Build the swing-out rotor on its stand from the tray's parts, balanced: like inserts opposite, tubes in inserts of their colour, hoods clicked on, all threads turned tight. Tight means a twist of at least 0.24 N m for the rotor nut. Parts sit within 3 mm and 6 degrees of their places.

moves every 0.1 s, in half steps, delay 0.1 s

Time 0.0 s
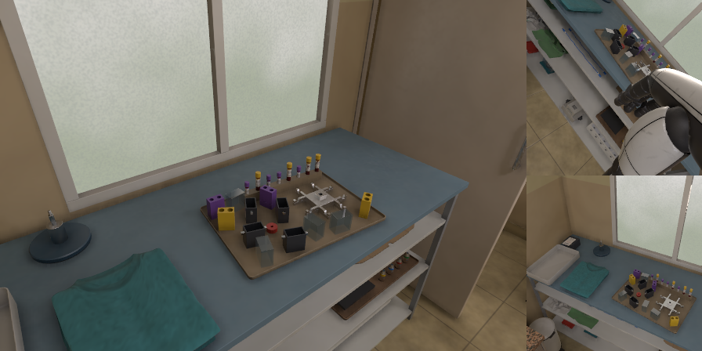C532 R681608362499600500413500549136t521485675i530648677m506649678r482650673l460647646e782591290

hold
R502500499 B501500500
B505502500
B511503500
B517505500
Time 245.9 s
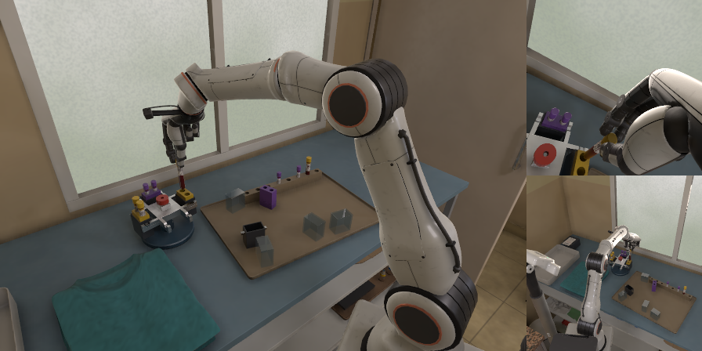C532 R442622467494600503452495587008t521550676i534579678m509581677r485561579l469560572e543543370

R501510498
R501510498
R501510498
R503504499
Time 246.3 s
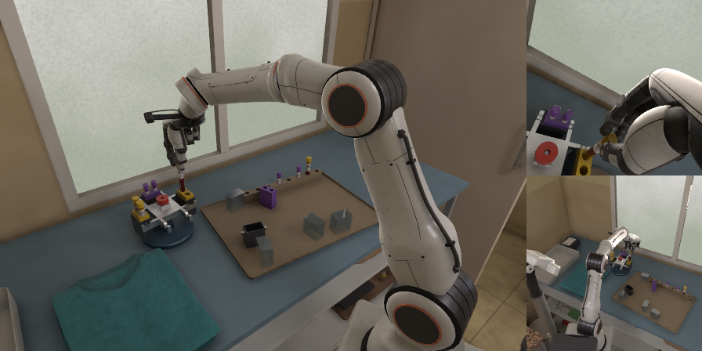C532 R442625466494600503452495587008t521550676i534579678m509581677r485561579l469560572e543543370

hold
hold
hold
R501506498
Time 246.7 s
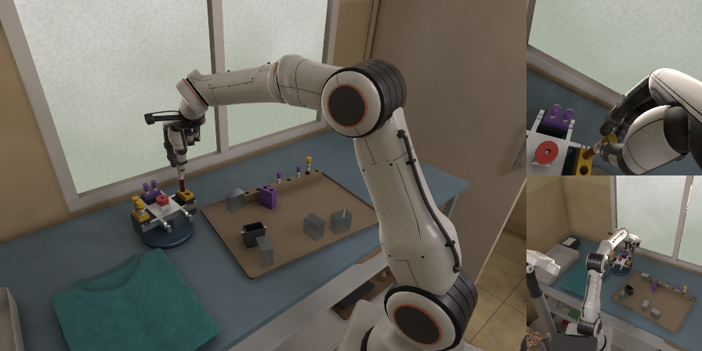C532 R443625466494600503452495587008t520550676i534579678m509581677r485561579l469560572e543543370

R501514498
R501530498
R503540499
R503546499
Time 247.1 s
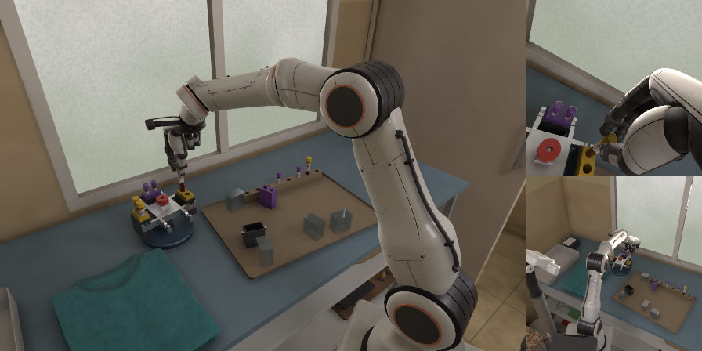C532 R442631466494600503452495587008t520550676i534579678m509581677r485561579l469560572e541544371

R503544499
R503532499
R503520499t501509497i499496498m500496498
Rt500503499i500499499m500499499
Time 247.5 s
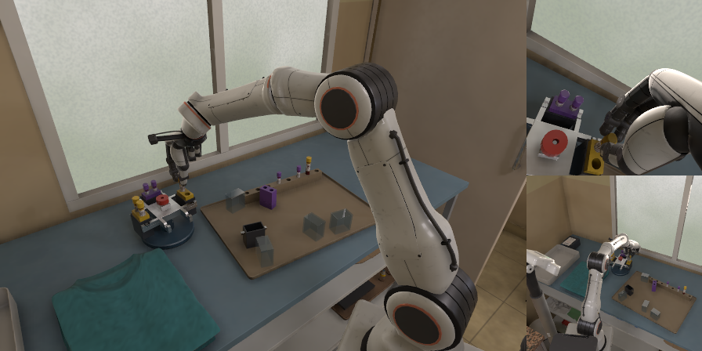C532 R442639466494600503452495587008t521550676i534579678m509581677r485561579l469560572e540545372

Rt500499500i500501500m500501500
R501500498i500501500m500501500
R501500498t500498500i500502500m500502500
Rt500498500i500502500m500503500
Rt500494500i500507500m500506500r500499502l500499502
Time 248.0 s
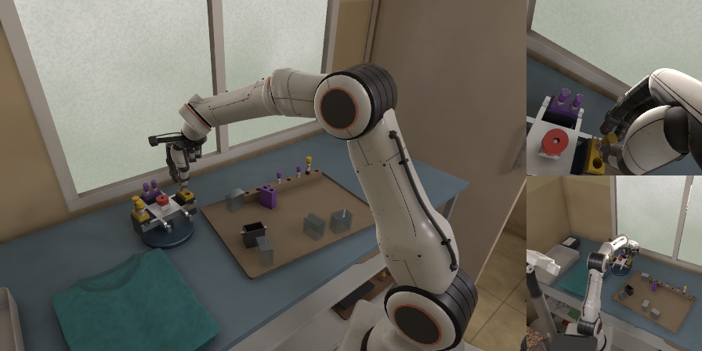C532 R442639466494600503452495587012t520549676i535581678m509583677r485561579l469560572e540545372

Ri499508500l500500504
Rt501497500i499506500r500497508l500498505
Rt501500500r500498505l502497508
Rr501496506
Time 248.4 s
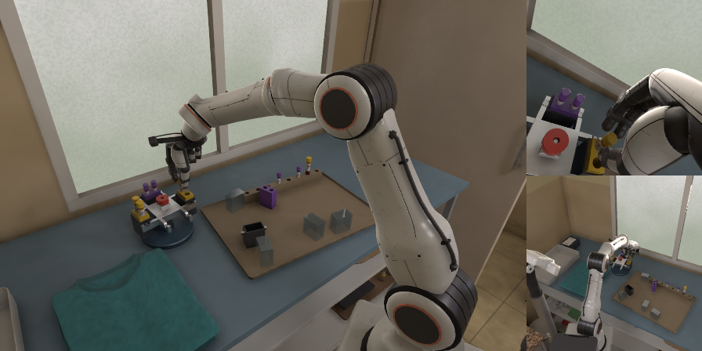C532 R442639466494600503452495587024t520543676i534589678m509589677r486559583l468559576e540545372

Rr501497505l501500504
Rr500498504l500500503
Rr500500503
Rr500501502
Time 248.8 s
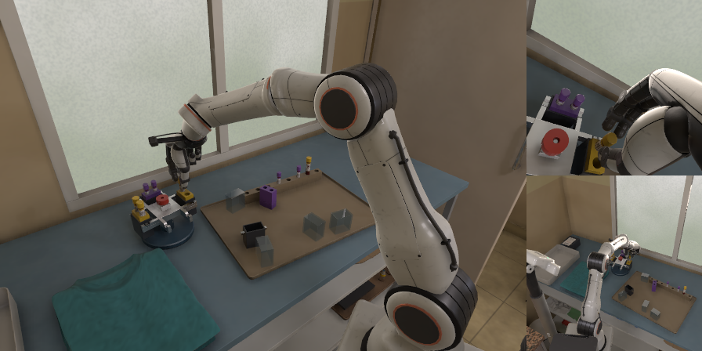C532 R442639466494600503452495587023t521544676i534589678m509589677r486555590l469557582e540545372

R503496499r500501502l501499501
R506484501500502500500
R513470506500504500500r499501502
R539460520500514500500
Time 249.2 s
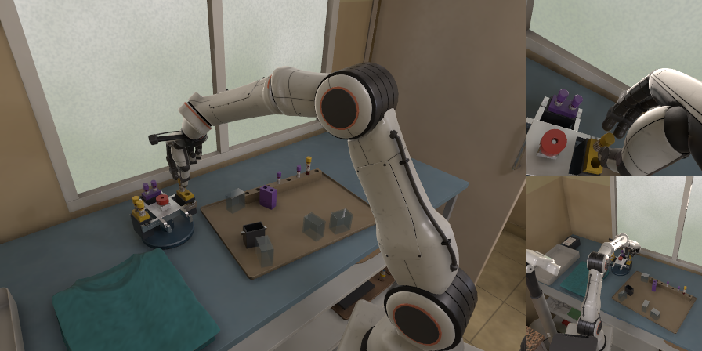C532 R443637467494600503453495588023t521544676i534589678m509589677r486556593l470555584e541545372

R569462536500524500500t500498500i500502500m500502500r500501501
R587474545500528500500
R594490549501532498500
R598500552501534498500
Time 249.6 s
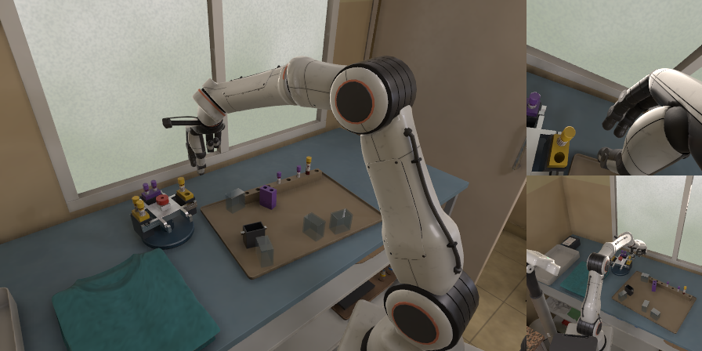C532 R458631475494600504469494595027t521542676i534590678m509590677r486557594l470555584e546542371

R598504552501534498500
R599504553500534496500
R599508553500534496500
R599508553500534496500
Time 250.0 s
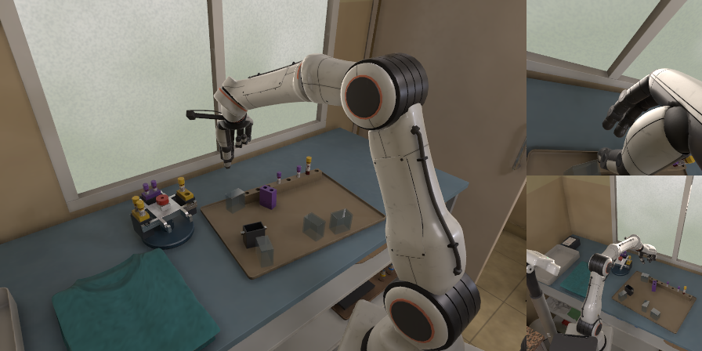C532 R479632487496600505494495600027t521542676i534591678m509591678r486557594l470555584e550541372

R598508552500534496500
R599506553502534497500
R599506553502534497500
R599506553502534497500
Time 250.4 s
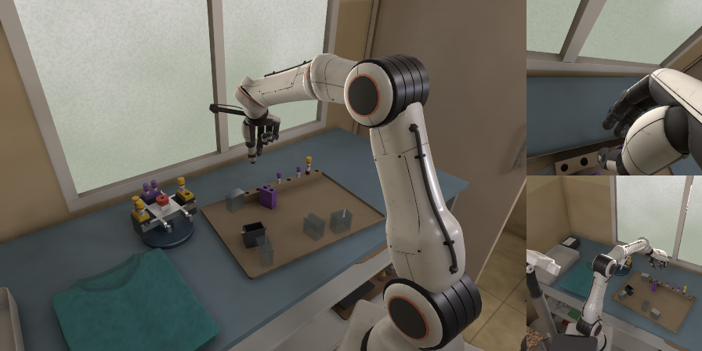C532 R500634499498600506519495598027t521542676i534591678m509591678r486557594l470555584e552543376

R598508554500536496500
R596508553500536496500
R598508552500534496500
R598508552501534498500
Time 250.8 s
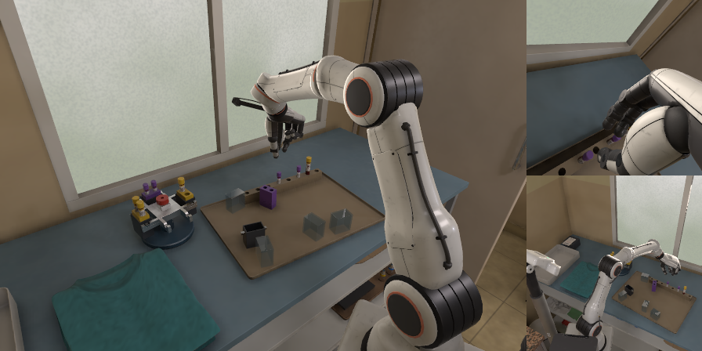C532 R523635512501600505546495588027t521542676i534591678m509591678r486557594l470555584e554547386

R599508553501534498500
R593512551500532496500
R583516545500530496500
R560520533501522498500
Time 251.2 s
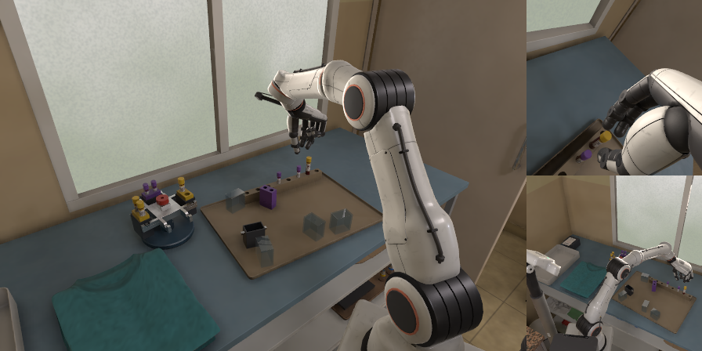C532 R541638522503600504564495577027t521542676i534591678m509591678r486557594l470555584e556552394

R536520518501512498500
R513510506
hold
R501496498
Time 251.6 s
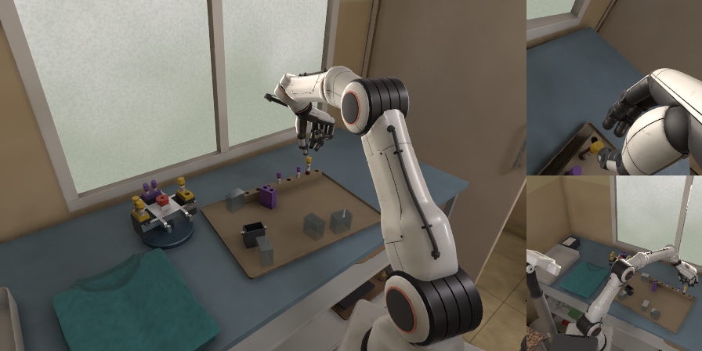C532 R548641526504600504570495571027t521542676i534591678m509591678r486557594l470555584e557557400

hold
R502500497
R500508496
R499518497
